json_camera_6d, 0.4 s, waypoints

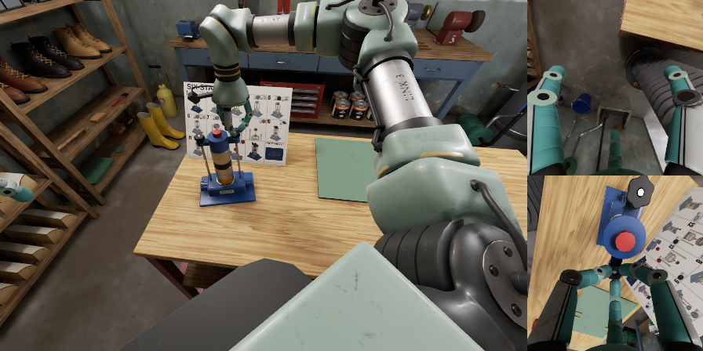R -84 -133 617, 0 67 74, 13 -74 66, 15, tips 0 -14 145, 14 7 146, -14 9 145. L -413 62 274, 0 67 74, 82 -42 38, 142, tips 0 82 147, 71 -41 147, -71 -41 147. Base. Head -35 48. Camera 641, 0 -67 -74
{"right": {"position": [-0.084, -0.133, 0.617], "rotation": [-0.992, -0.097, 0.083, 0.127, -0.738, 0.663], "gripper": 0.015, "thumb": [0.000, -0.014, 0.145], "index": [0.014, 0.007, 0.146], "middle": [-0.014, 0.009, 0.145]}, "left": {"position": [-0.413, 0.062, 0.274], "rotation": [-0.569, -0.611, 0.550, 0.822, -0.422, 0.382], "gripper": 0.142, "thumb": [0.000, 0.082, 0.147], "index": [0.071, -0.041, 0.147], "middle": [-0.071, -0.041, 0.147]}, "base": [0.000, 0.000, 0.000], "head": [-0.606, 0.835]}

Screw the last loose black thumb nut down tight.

{"right": {"position": [-0.084, -0.131, 0.620], "rotation": [-0.313, -0.707, 0.634, 0.950, -0.232, 0.211], "gripper": 0.000, "thumb": [0.000, -0.009, 0.143], "index": [0.005, 0.003, 0.141], "middle": [-0.006, 0.003, 0.141]}, "left": {"position": [-0.412, 0.061, 0.274], "rotation": [-0.569, -0.612, 0.549, 0.822, -0.422, 0.382], "gripper": 0.142, "thumb": [0.000, 0.082, 0.147], "index": [0.071, -0.041, 0.147], "middle": [-0.071, -0.041, 0.147]}, "base": [0.000, 0.000, 0.000], "head": [-0.605, 0.835]}
